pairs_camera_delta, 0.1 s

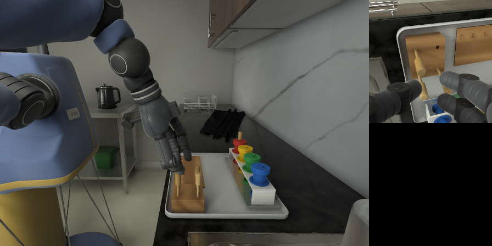R -10 95 477, 36 83 43, 10 -49 86, 20, tips 0 -22 177, 15 21 178, -15 20 178. Base. Camera 1219, 1 -97 -26

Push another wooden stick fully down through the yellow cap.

position x=-9 y=+7 z=-9 rotation rx=-0.5 ry=+0.0 rz=+0.5 grip=+1 thumb thumb_x=+0 thumb_y=+0 thumb_z=+0 index index_x=+0 index_y=+0 index_z=+0 middle middle_x=+0 middle_y=+0 middle_z=+0 | base forward=+0 left=+0 turn_left=+0.0
